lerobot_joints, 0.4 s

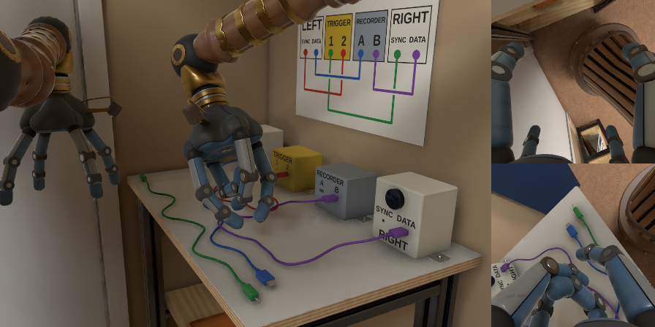R joints 19 73 -122 107 74 -99 20, 441 -130 873, -11 -56 -82, 18 80 -57, 0, tips 0 19 148, 20 0 179, 0 -24 109, -20 0 179. L joints 89 -45 -45 137 -29 -109 36, 313 247 861, -7 -15 -99, 11 -98 14, 195, tips 0 110 179, 110 0 179, 0 -110 179, -110 0 179. Torso joints 464. Base. Camera 1 -575 1127, 68 69 -26, 71 -70 0
{"right_j1.pos": 18.7, "right_j2.pos": 73.1, "right_j3.pos": -122.1, "right_j4.pos": 106.9, "right_j5.pos": 73.8, "right_j6.pos": -99.2, "right_j7.pos": 19.8, "right_grip.pos": 0, "right_thumb_x.pos": 0.0, "right_thumb_y.pos": 19.0, "right_thumb_z.pos": 148.0, "right_index_x.pos": 20.3, "right_index_y.pos": -0.2, "right_index_z.pos": 179.1, "right_middle_x.pos": 0.0, "right_middle_y.pos": -24.1, "right_middle_z.pos": 108.9, "right_ring_x.pos": -19.8, "right_ring_y.pos": -0.2, "right_ring_z.pos": 178.6, "left_j1.pos": 89.2, "left_j2.pos": -45.4, "left_j3.pos": -44.6, "left_j4.pos": 137.1, "left_j5.pos": -29.3, "left_j6.pos": -109.2, "left_j7.pos": 36.3, "left_grip.pos": 100, "left_thumb_x.pos": 0.0, "left_thumb_y.pos": 109.8, "left_thumb_z.pos": 178.8, "left_index_x.pos": 109.9, "left_index_y.pos": 0.0, "left_index_z.pos": 178.8, "left_middle_x.pos": 0.0, "left_middle_y.pos": -109.9, "left_middle_z.pos": 178.8, "left_ring_x.pos": -109.9, "left_ring_y.pos": 0.0, "left_ring_z.pos": 178.8, "t1.pos": 463.7, "forward.pos": 0.0, "left.pos": 0.0, "turn_left.pos": 0.0}

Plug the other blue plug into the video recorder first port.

{"right_j1.pos": 22.7, "right_j2.pos": 71.9, "right_j3.pos": -123.3, "right_j4.pos": 108.4, "right_j5.pos": 74.4, "right_j6.pos": -98.5, "right_j7.pos": 23.4, "right_grip.pos": 0, "right_thumb_x.pos": 0.0, "right_thumb_y.pos": 23.0, "right_thumb_z.pos": 144.0, "right_index_x.pos": 20.2, "right_index_y.pos": -0.1, "right_index_z.pos": 179.2, "right_middle_x.pos": 0.0, "right_middle_y.pos": -25.7, "right_middle_z.pos": 112.5, "right_ring_x.pos": -20.1, "right_ring_y.pos": -0.7, "right_ring_z.pos": 178.7, "left_j1.pos": 89.2, "left_j2.pos": -45.4, "left_j3.pos": -44.6, "left_j4.pos": 137.1, "left_j5.pos": -29.3, "left_j6.pos": -109.1, "left_j7.pos": 36.4, "left_grip.pos": 100, "left_thumb_x.pos": 0.0, "left_thumb_y.pos": 109.8, "left_thumb_z.pos": 178.8, "left_index_x.pos": 109.9, "left_index_y.pos": 0.0, "left_index_z.pos": 178.8, "left_middle_x.pos": 0.0, "left_middle_y.pos": -109.9, "left_middle_z.pos": 178.8, "left_ring_x.pos": -109.9, "left_ring_y.pos": 0.0, "left_ring_z.pos": 178.8, "t1.pos": 463.5, "forward.pos": 0.1, "left.pos": 0.0, "turn_left.pos": 0.0}
